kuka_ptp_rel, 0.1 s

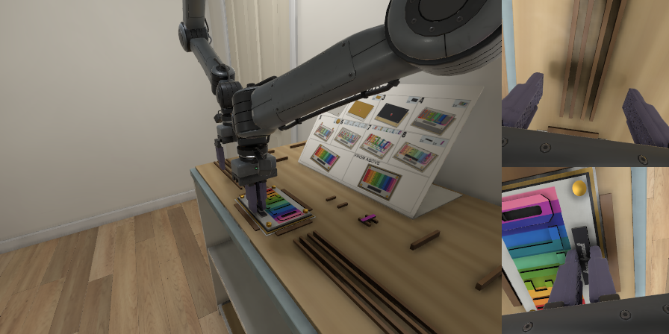R joints -9 22 -97 94 36 -71 -18, -35 -20 36, 0 -1 -100, -98 17 0, 14. L joints 15 51 -105 116 -7 -63 6, 44 186 72, 0 0 -100, 99 -17 0, 94. Torso joints 757. Base. Camera -324 -443 348, 51 77 -38, 81 -58 -8

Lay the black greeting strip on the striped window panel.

R: PTP_REL {A1 0.12, A2 -0.07, A3 -0.31, A4 0.10, A5 0.28, A6 -0.19, A7 -0.01}
R: GRIP(0.0)
